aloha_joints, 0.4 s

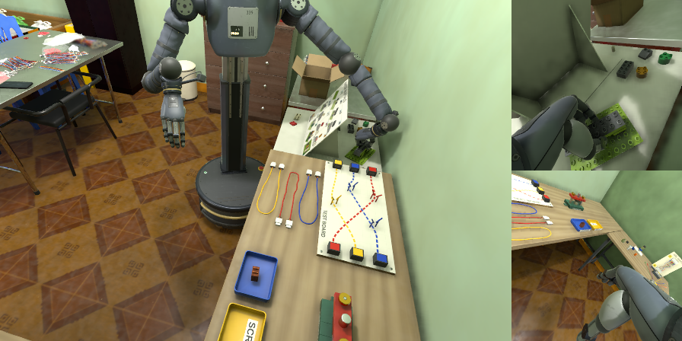R joints 11 30 -7 121 23 -90 21, 496 -270 261, 0 0 -100, 100 0 0, 96, tips 15 -12 123, 21 106 124, 4 106 125, -13 107 122, -28 104 102. L joints 40 48 -59 30 -103 91 19, 358 589 45, -4 27 -96, 79 60 13, 14, tips 15 -26 124, 15 -67 125, 6 -45 63, -10 -43 56, -22 -42 51. Torso joints 794. Base. Camera 1345 -195 845, -72 18 -67, 18 98 7
[0.703, 0.844, -1.028, 0.525, -1.793, 1.584, 0.327, 0.15, 0.015, -0.026, 0.124, 0.015, -0.067, 0.125, 0.006, -0.045, 0.063, -0.010, -0.043, 0.056, -0.022, -0.042, 0.051, 0.199, 0.516, -0.128, 2.119, 0.397, -1.565, 0.360, 1.00, 0.015, -0.012, 0.123, 0.021, 0.106, 0.124, 0.004, 0.106, 0.125, -0.013, 0.107, 0.122, -0.028, 0.104, 0.102, 0.794, 0.000, 0.000, 0.000]

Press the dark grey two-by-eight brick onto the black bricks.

[0.736, 0.766, -1.042, 0.363, -1.809, 1.553, 0.245, 0.00, 0.018, -0.058, 0.112, 0.021, -0.036, 0.112, 0.007, -0.045, 0.063, -0.010, -0.043, 0.056, -0.022, -0.042, 0.051, 0.209, 0.512, -0.138, 2.116, 0.390, -1.573, 0.363, 1.00, 0.015, -0.012, 0.123, 0.021, 0.106, 0.124, 0.004, 0.106, 0.125, -0.013, 0.107, 0.122, -0.028, 0.104, 0.102, 0.793, 0.000, 0.000, 0.000]
